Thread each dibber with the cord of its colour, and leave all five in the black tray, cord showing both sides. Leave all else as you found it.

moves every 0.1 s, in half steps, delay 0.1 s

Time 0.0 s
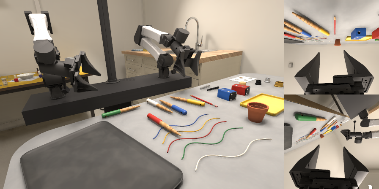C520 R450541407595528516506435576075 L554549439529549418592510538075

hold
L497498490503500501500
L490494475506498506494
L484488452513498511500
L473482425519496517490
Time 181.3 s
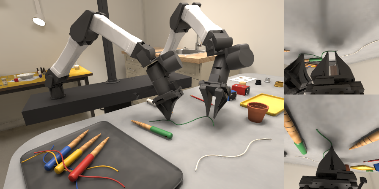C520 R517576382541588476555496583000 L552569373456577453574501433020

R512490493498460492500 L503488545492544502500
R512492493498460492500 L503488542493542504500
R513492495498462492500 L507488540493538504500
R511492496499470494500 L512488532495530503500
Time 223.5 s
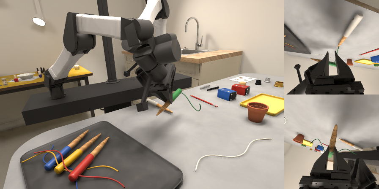C520 R516555374549573547423512562015 L500555408531582451564520574020

hold
hold
hold
hold
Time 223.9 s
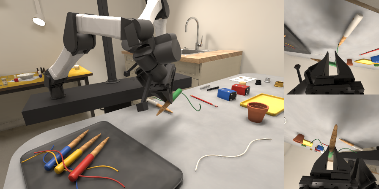C520 R516555374549573547423512562015 L500555408531582451564520574020

hold
hold
hold
hold
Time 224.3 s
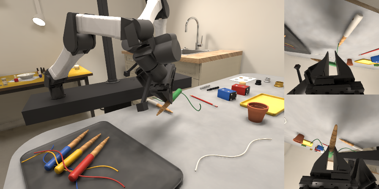C520 R516555374549573547423512562015 L500555408531582451564520574020

hold
R498502501501504502500 L507504500503504501503
R493502500503512505500 L512508500508508502511
R484500493503524510500 L518516503516516504500
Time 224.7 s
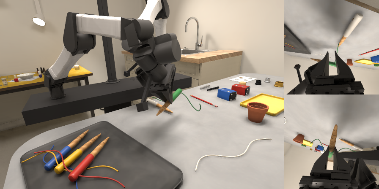C520 R516555374549573547423511563015 L501556408531582451564519574022

R481494488503532512500 L526524506522522506509
R478496485502538515500 L532530507527526507500
R475498484501540518500 L533534509529528506508
R472498484501540518500 L535534508529528506500
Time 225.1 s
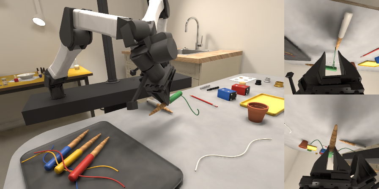C520 R512555373551576540435504576015 L505560409523588459573512568040

R472496484501540518500 L535532508529526506500
R471496486503540517500 L529524506525520507500
R474498487503542517500 L519518505516516504500
R473498485501542518500 L511510503
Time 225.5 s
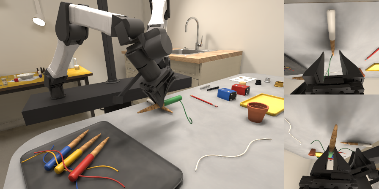C520 R507555370550582528456496590015 L512565410514595473582504557048

R475498484501542518500 L504504502505504501500
R473496485500540516500
R473498485502540515500
R472498484503542517500
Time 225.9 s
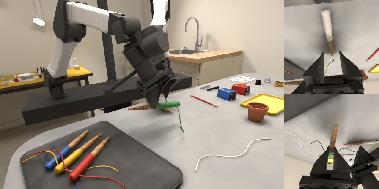C520 R502555368546587517481491598015 L513566411512596476584503554048

R471498482503542517500
R469496483501542518500
R470498485501542518500
R471498486501542518500
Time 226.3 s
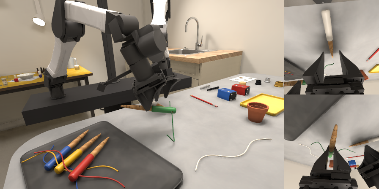C520 R497556365539592507508489599015 L513566411512596476584503554048

R470498487503542517500
R470500487503542517500
R471500486502540515500
R475498484499542510500
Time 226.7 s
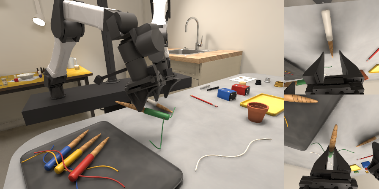C520 R491555363530595499535490593015 L513566411512596476584503554048

R477498483496544505500
R478494482492544502500
R483490482490544499500
R485490481489544497500
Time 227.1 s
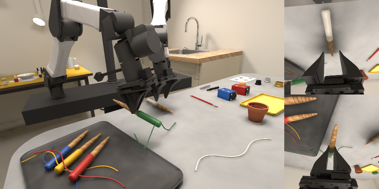C520 R487555360524597490559494581015 L513566411512596476584503554048

R485492481489544497500
R485492481489544497500
R484492479489544497500
R482492480489544497500
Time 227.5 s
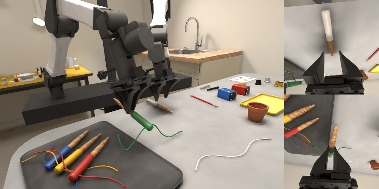C520 R484554357520595478579498562015 L513566411512596476584503554048

R482492480487544498500
R482490480487544498500
R484490479489544497500
R484490479489544497500
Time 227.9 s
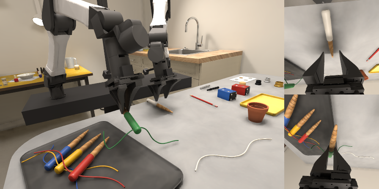C520 R480553354513593467593500538015 L513566411512596476584503554048

R482490480489544497500
R480492481487544498500
R480492481488544500500
R478492482490544499500
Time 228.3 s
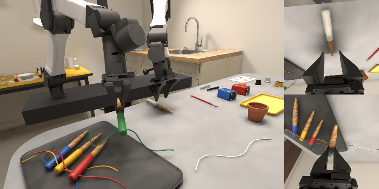C520 R477552351504591458599500511015 L513566411512596476584503554048

R478490482490544499500
R479492484489544497500
R481492483489540497500
R485494486490534499500
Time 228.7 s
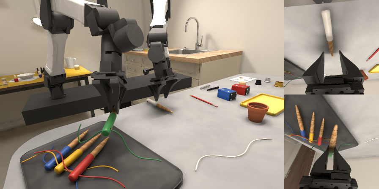C520 R474550348493588453599499484015 L513566411512596476584503554048

R487494489493524500500
R492496493496514500500
hold
hold
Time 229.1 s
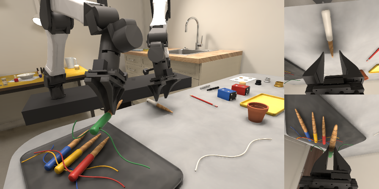C520 R472550346486586451595497468015 L513566411512596476584503554048

R496500498
hold
hold
hold
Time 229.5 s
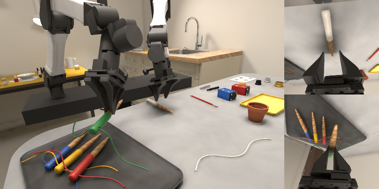C520 R472549346486586451595497468015 L513566411512596476584503554048

hold
hold
hold
hold
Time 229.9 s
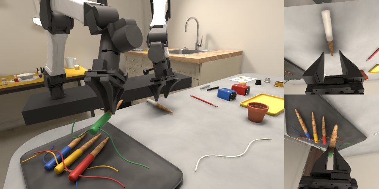C520 R472549346486586451595497468015 L513566411512596476584503554048

hold
hold
hold
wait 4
R494516490 L499510503500502500500
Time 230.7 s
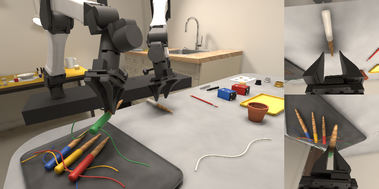C520 R472549346486586451595497468015 L513566411512596476584503554048

R493534481 L498520504499502498500
R491558468501502502500 L497532502497500499500
R490574462 L496538500496500498500
R488578456 L497538499
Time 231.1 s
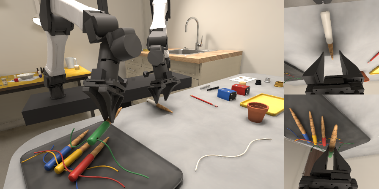C520 R470557342485586451594498466015 L512570411512596475584503553048

R486572452 L499534498
R487560454 L501528497
R487550461 L501520497500498500460
R490542474 L500512500500498500460
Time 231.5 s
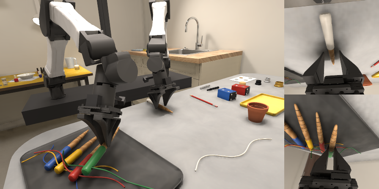C520 R468569334485586451594498466015 L512576411513596474585503553048

R495532487 L500506500499500498461
R499524494
R502518499
R503512501
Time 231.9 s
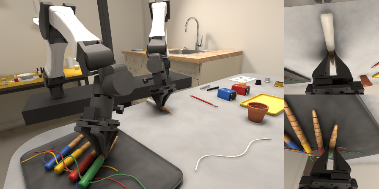C520 R467574331484586451594498466015 L512577411513596473585503553015

hold
hold
hold
hold
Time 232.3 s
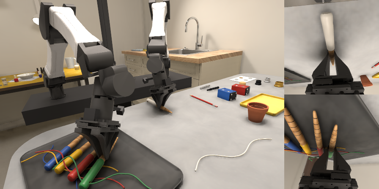C520 R467574331485586451594497466015 L512577411513596473585503553015

hold
R499506503502498499512
hold
hold
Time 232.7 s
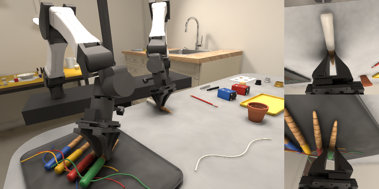C520 R467575331485586451594497466026 L512577411513596473585503553015

hold
hold
hold
hold
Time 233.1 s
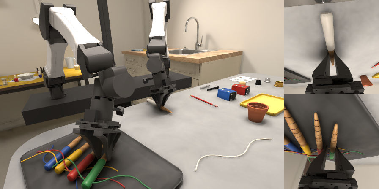C520 R467575331485586451594497466027 L512577411513596473585503553015

hold
R502498499 L503502501
R502490499 L503494501
R503478501500498500500 L503482501
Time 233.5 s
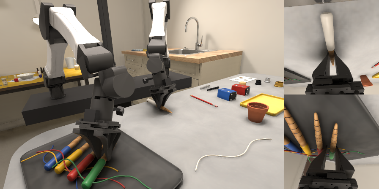C520 R467575331485586451594497466027 L512576411513596473585503553015

R500462504502494499500 L503464501
R499452510503490501508 L502452499500504500500
R502458524504478500500 L500456500503514498500
R502472536507470500507 L497468502506526499500
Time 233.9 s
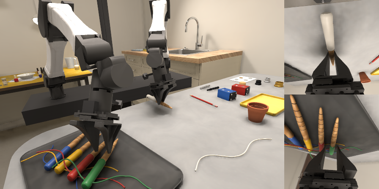C520 R467569332487586451595498470034 L512570411512596474585503552015

R504482546512460500500 L496482500508534498500
R506488550512456500507 L495492499509540499500
R507490552509454499500 L493498500509544499500
R509490552508454498500 L492500502509544499500
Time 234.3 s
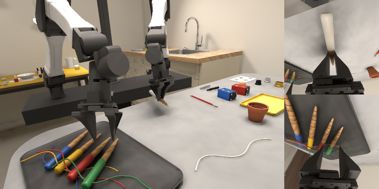C520 R467566341498590456600499494048 L511567410508597476594500533015

R510488554505454497500 L494500501507544500500
R508488553505454497500 L495500499507544500500
R507488552505456497500 L493500500507544500500
R507490552503456498500 L494500501507544500500
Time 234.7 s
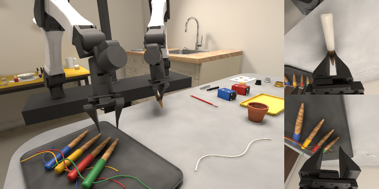C520 R468564351511591461597498523048 L510567410502598479600499505015

R508490551502454496500 L494502501506544503500
R507490552502454496500 L493502500506544503500
R508490551501454495500 L492500498504544502500
R508490551500454496500 L493500500504544502500
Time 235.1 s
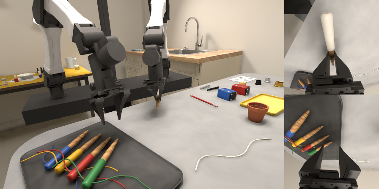C520 R469562360523592468587496549048 L509567410496598483597500478015

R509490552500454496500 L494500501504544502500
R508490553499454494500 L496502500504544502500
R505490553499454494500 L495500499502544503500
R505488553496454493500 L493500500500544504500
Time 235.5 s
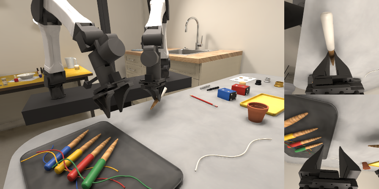C520 R471561370534591476569493572048 L508567410490599486588502452015

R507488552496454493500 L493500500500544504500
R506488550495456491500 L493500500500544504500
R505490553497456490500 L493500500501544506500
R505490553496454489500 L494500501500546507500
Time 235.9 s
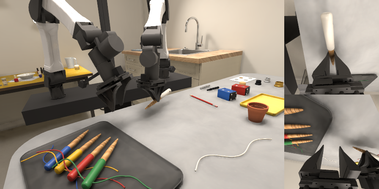C520 R471559380543589485546493589048 L507567409484598490571504430015

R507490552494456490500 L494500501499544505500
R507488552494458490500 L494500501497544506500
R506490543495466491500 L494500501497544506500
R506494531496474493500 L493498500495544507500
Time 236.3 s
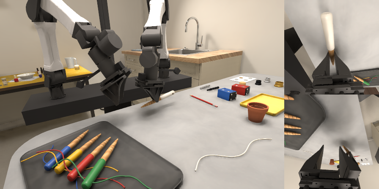C520 R472557389551586495520494598048 L506567409478597493548505413015

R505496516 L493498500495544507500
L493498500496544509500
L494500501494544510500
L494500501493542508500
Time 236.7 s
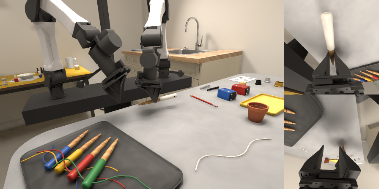C520 R472557392552585498512495599048 L505567409472596498522504403015

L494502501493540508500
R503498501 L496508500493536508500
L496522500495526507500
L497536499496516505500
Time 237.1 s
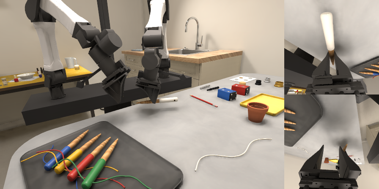C520 R472557392552585498512495599048 L504569409467594501498500400015

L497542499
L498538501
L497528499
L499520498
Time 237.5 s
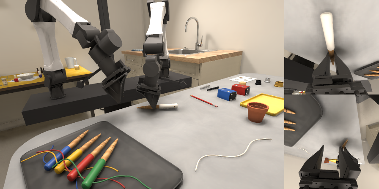C520 R472557392552585498512495599048 L504575409466594501493499400015

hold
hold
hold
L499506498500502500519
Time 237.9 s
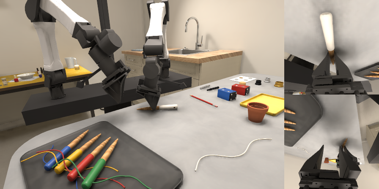C520 R472557392552585498512495599048 L504576409466594501493499400015

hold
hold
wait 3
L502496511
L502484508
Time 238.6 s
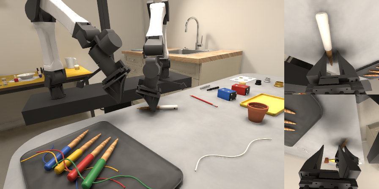C520 R472557392552585498512495599048 L504576408466594500493497400034

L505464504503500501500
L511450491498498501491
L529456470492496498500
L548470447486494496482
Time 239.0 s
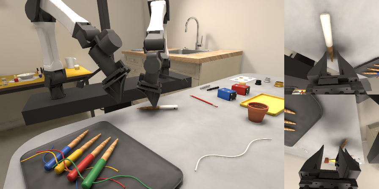C520 R472557392552585498512495599048 L505570407466594500494498400025

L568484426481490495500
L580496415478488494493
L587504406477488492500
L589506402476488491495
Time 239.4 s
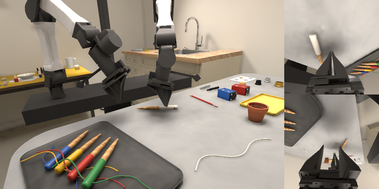C520 R472557392552585498512495599048 L518568394469594487500486401003

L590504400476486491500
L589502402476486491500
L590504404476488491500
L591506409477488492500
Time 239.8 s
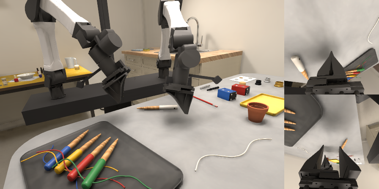C520 R472557392552585498512495599048 L534568376476592470508471405000

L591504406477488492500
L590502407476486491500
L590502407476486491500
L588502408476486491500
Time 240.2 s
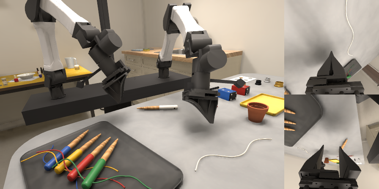C520 R472557392552585498512495599048 L550569358484588455514457411000

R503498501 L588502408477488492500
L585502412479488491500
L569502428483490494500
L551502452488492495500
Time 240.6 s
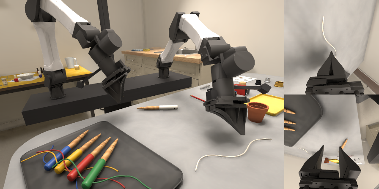C520 R472557392552585498512495599048 L565569342492581442519444420000

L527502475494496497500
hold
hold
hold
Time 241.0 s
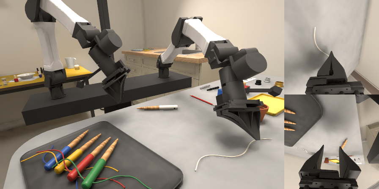C520 R472557392552585498512495599048 L570569337494578438520440422000

hold
L502508499
L500516500
L497528499
L496536500500498500500
L497536499
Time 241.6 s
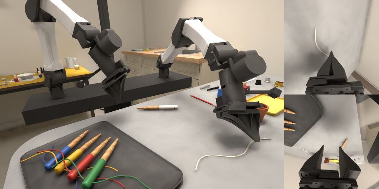C520 R472557392552585498512495599048 L570571337494578438519440422000

L500530500
L500524500
L500520500
hold
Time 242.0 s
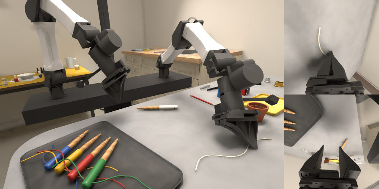C520 R472557392552585498512495599048 L569576337495578438520440422000

hold
hold
L493516508
L488518519
L476524535
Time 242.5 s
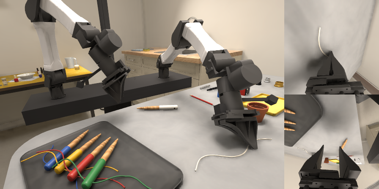C520 R472557392552585498512495599048 L569576337496577437519439423000

L465530548
L455538563
L450542570
L449548576
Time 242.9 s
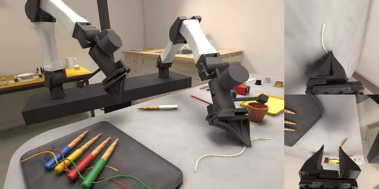C520 R472557392552585498512495599048 L566576341498573432517433428000

L446552579
L444558583
L441564589
L440570592527498515500
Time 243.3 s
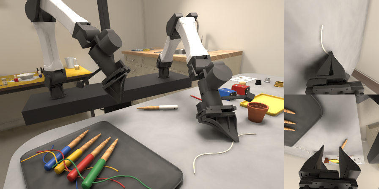C520 R472557392552585498512495599048 L560577347500570429516430430000

L440572597
L440574599
L441570601
L451552591
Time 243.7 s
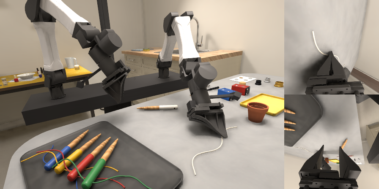C520 R472557392552585498512495599048 L554577353501567426516427434000

L461532580
L471520565
L477512552
L484510537
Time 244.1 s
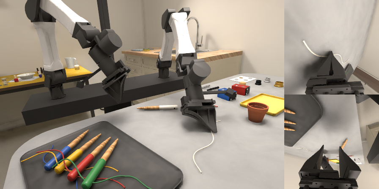C520 R472557392552585498512495599048 L550576360498574433519434427000

hold
hold
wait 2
R515502505 L493500516
R529506514499498498500 L493488516
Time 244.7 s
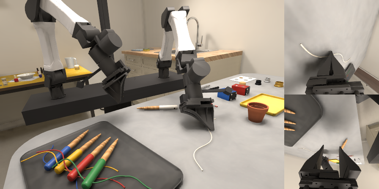C520 R472557392552585498512495599048 L550576362497576436519437425000

R552514526 L494468513
R570518538 L497454506506498506510
R587524547 L498454508507492512508
R593528550500500500500 L500466512513488518511
